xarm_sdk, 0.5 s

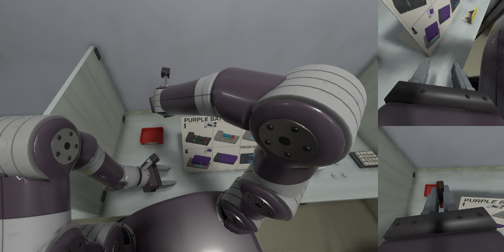R 454 -43 358, 71 0 -70, 0 -100 0, 17. L 249 -4 154, 9 -70 -71, -99 -14 1, 54. Base. Camera 13 -20 773, 59 -16 -79, -26 -96 0
right.set_servo_cartesian([453.6, -43.3, 357.8, -179.9, -45.4, -0.1])
right.set_gripper_position(150)
left.set_servo_cartesian([248.9, -3.6, 154.0, 179.3, -44.7, -81.5])
left.set_gripper_position(488)
base.move(0.0, 0.0, 0.0)

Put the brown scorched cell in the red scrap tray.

right.set_servo_cartesian([470.5, -27.8, 332.9, -179.7, -43.9, -0.3])
right.set_gripper_position(1)
left.set_servo_cartesian([248.4, -3.8, 154.2, 179.3, -44.7, -81.5])
